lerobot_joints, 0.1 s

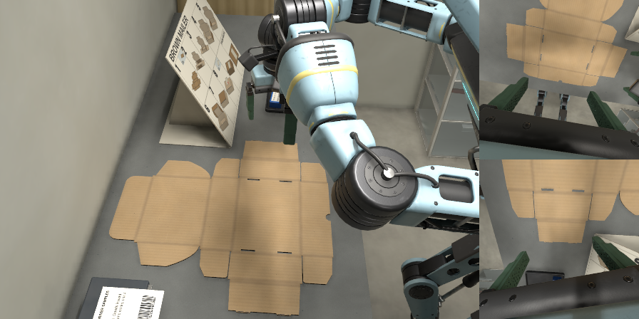R joints 116 40 -84 97 89 -97 -48, 528 -208 146, -1 -3 -100, 97 26 -2, 109. L joints 124 10 -68 82 94 -114 71, 501 22 297, 0 0 -100, -4 -100 0, 102. Torso joints 398. Base. Camera 544 815 901, 5 -74 -67, -100 -7 1
{"right_j1.pos": 115.7, "right_j2.pos": 39.8, "right_j3.pos": -83.6, "right_j4.pos": 97.2, "right_j5.pos": 88.7, "right_j6.pos": -97.4, "right_j7.pos": -47.8, "right_grip.pos": 99, "left_j1.pos": 124.2, "left_j2.pos": 10.2, "left_j3.pos": -68.4, "left_j4.pos": 81.7, "left_j5.pos": 93.7, "left_j6.pos": -113.6, "left_j7.pos": 71.3, "left_grip.pos": 92, "t1.pos": 398.5, "forward.pos": 0.0, "left.pos": 0.0, "turn_left.pos": 0.0}

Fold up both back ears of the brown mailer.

{"right_j1.pos": 113.8, "right_j2.pos": 36.4, "right_j3.pos": -84.9, "right_j4.pos": 89.0, "right_j5.pos": 86.2, "right_j6.pos": -94.8, "right_j7.pos": -52.7, "right_grip.pos": 63, "left_j1.pos": 125.8, "left_j2.pos": 15.3, "left_j3.pos": -76.9, "left_j4.pos": 82.4, "left_j5.pos": 96.5, "left_j6.pos": -106.3, "left_j7.pos": 56.2, "left_grip.pos": 56, "t1.pos": 398.0, "forward.pos": -0.1, "left.pos": -0.1, "turn_left.pos": 0.0}
